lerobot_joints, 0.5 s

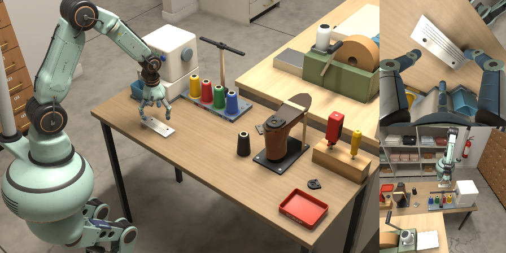R joints 14 18 119 5 33 -116, 382 -97 867, 0 1 -100, -15 99 0, 94, tips 0 -55 147, 48 27 147, -48 27 146. Torso joints 230. Base. Camera -582 -1288 2025, 54 56 -63, 68 -73 -7
{"j1.pos": 13.7, "j2.pos": 18.2, "j3.pos": 119.4, "j4.pos": 4.8, "j5.pos": 32.9, "j6.pos": -116.3, "grip.pos": 66, "thumb_x.pos": 0.0, "thumb_y.pos": -55.0, "thumb_z.pos": 146.8, "index_x.pos": 47.7, "index_y.pos": 27.1, "index_z.pos": 146.8, "middle_x.pos": -47.6, "middle_y.pos": 27.4, "middle_z.pos": 146.5, "t1.pos": 230.3, "forward.pos": 0.0, "left.pos": 0.0, "turn_left.pos": 0.0}

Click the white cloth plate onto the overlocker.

{"j1.pos": 18.0, "j2.pos": 20.0, "j3.pos": 118.9, "j4.pos": 5.0, "j5.pos": 32.3, "j6.pos": -138.1, "grip.pos": 66, "thumb_x.pos": 0.0, "thumb_y.pos": -54.6, "thumb_z.pos": 146.8, "index_x.pos": 48.1, "index_y.pos": 27.2, "index_z.pos": 146.8, "middle_x.pos": -48.0, "middle_y.pos": 27.8, "middle_z.pos": 146.3, "t1.pos": 230.3, "forward.pos": 0.1, "left.pos": -0.2, "turn_left.pos": 0.0}
